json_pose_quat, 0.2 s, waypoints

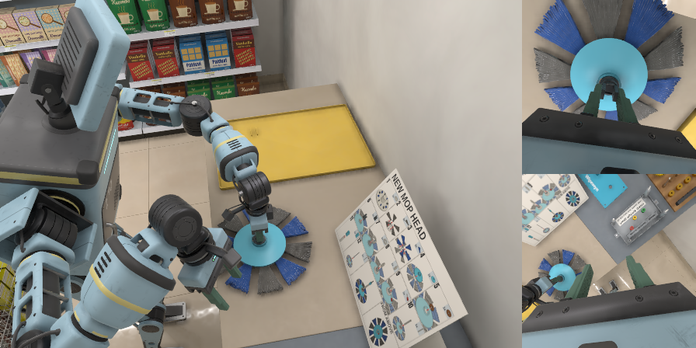R 437 -423 356, 32 -14 -94, -39 -92 0, 60. L 506 -104 76, 0 -1 -100, -6 100 -1, 26. Base. Camera 507 -802 1073, 2 69 -73, 100 -8 -5
{"right": {"position": [0.437, -0.423, 0.356], "rotation": [0.037, 0.965, -0.195, 0.171], "gripper": 0.060}, "left": {"position": [0.506, -0.104, 0.076], "rotation": [0.000, 0.032, -0.999, 0.003], "gripper": 0.026}, "base": [0.000, 0.000, 0.000]}

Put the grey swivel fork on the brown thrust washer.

{"right": {"rotation": [0.037, 0.966, -0.195, 0.168]}, "left": {"gripper": 0.037}}
